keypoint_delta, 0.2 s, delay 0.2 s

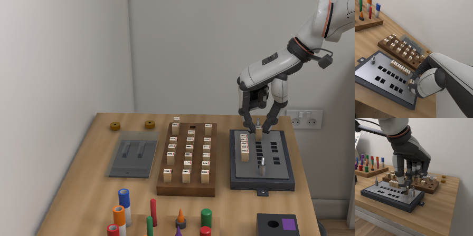R 185 580 1124, -2 100 1, -99 -2 10, 1, tips 21 51 176, 23 83 178, 9 64 89, -14 61 80, -31 60 72. Base. Camera 642, -1 44 90, 100 2 0

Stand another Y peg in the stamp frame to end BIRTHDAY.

R500509500496500500505500499t501511497i501489497m500500500r500500500l501500500 B500500500
